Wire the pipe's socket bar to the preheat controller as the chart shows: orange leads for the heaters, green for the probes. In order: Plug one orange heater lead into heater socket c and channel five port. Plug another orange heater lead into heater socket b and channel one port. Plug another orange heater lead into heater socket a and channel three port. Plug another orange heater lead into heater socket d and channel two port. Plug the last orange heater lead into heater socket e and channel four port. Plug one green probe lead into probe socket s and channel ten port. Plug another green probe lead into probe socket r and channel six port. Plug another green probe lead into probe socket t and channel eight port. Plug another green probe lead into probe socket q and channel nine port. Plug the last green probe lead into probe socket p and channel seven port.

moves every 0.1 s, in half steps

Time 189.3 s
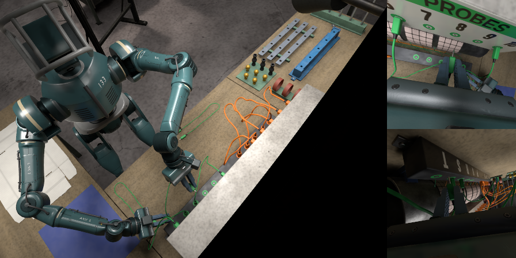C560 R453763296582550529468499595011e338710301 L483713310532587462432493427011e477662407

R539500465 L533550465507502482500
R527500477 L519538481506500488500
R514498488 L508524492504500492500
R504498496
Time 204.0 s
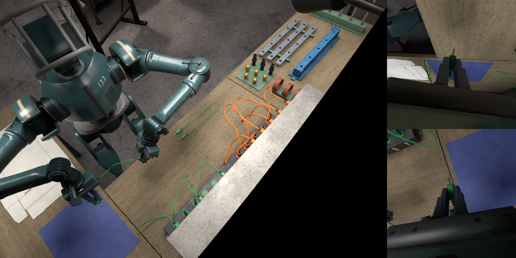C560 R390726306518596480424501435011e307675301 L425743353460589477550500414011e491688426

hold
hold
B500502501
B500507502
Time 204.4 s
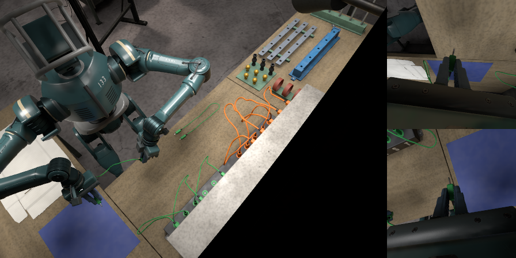C560 R391726307518596480424501435011e307675301 L425743353461589477551500414011e491688426

B499512503
B499518505
B498523507
B498527508
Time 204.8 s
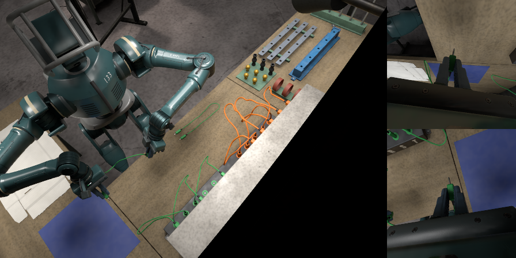C560 R398726313518596480425501433011e314675305 L432743360461589476552500414011e496688433

B498530508
B498534509
B498536510
B498538511
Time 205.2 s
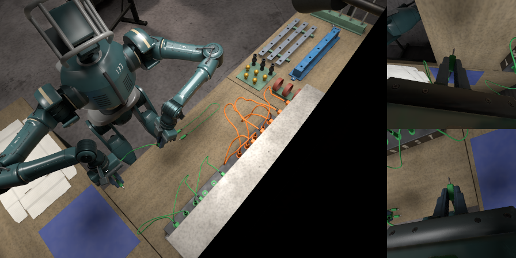C560 R411726324519596481427501431011e326675313 L444743371462589475554500416011e505688446

B498539511
B497539511
B497537511
B498534510
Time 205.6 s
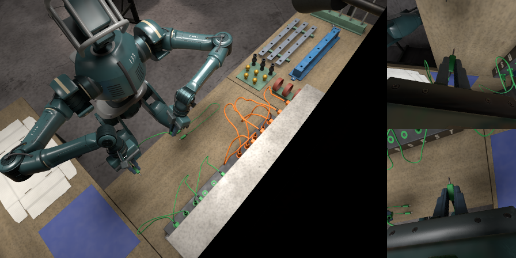C560 R426725337519596481430500429011e341675323 L457743385462589474557500418011e515688462

B498531509
B498529508
B498525507
B499520506
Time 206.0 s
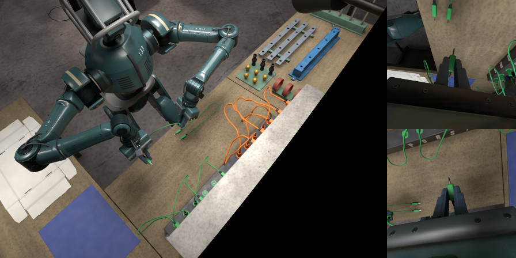C560 R436725346520596482431500428011e352675331 L466743396463589473559500419011e523688474

B499515505
B500509503
hold
hold
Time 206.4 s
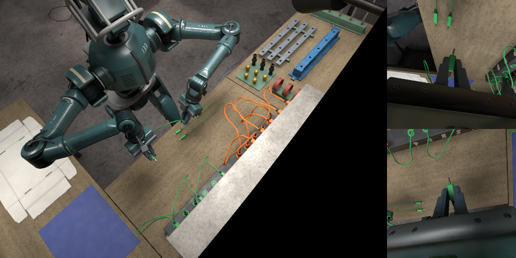C560 R439726349520596482432500427011e357675334 L468743398463589472559500419011e526688478

hold
hold
hold
hold
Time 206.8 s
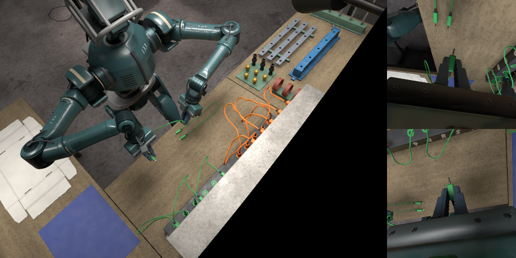C560 R439726348520596482432501427011e356675334 L468743398463589473559500419011e526688478

R506494488500500498500 L503506482496494502500
R517488475500500496500 L505512458492486502500
R529478455498502492500 L508524428486476506500
R540472437498502488500 L513530404480468507500
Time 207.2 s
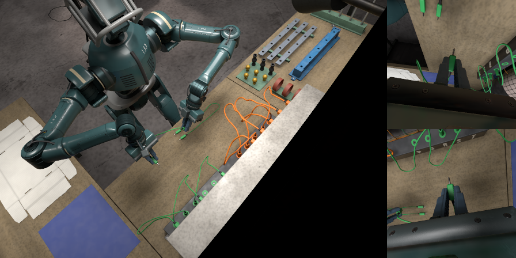C560 R443722342524595481431503428011e357675334 L470746388465586462568496427011e525691475

R551464422496502486500 L518536385474462511500
R557464412497500484500 L520536377472460513500
R559466408495500484500 L522538375471462517500
R561468406495502484500e534492497 L524536373471464519500
